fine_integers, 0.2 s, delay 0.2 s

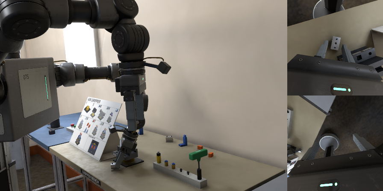R 561 -293 332, 0 0 -100, 0 -100 0, 110. L 370 191 34, -46 -12 -88, -24 97 0, 45. Base. Camera 704 -1038 500, -16 98 -14, 99 15 -7
56137,-29315,33176,31416,0,-8,11000,36997,19089,3386,3230,-26357,837,4450,0,0,0

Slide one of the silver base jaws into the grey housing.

56124,-29329,33176,31420,-7,-4,11000,36889,19113,3319,3235,-26361,829,83,3,0,-3
